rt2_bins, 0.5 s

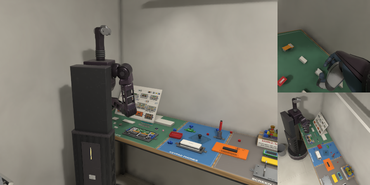R 342 112 14, 1 3 -100, 34 94 3, 11, tips 14 23 91, 14 56 92, 5 37 62, -8 34 55, -18 33 50. Base. Camera -1351 -612 754, 94 23 -27, 24 -97 1

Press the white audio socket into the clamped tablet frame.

0 127 127 117 128 128 126 237 128 132 128 129 124 128 128 128 128 128 128 128 128 128 128 128 128 128
